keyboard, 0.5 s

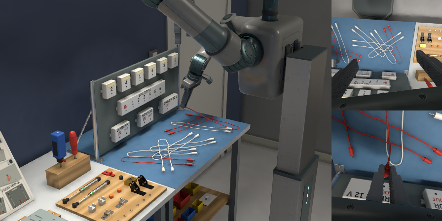R 86 900 2244, -28 94 19, -54 1 -84, 11. L 70 440 1832, 0 100 0, -36 0 -93, 128. Base. Camera 1909, 0 38 92, 100 1 0

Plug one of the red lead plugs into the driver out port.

R> a30 f18 w21 x11 L> d1
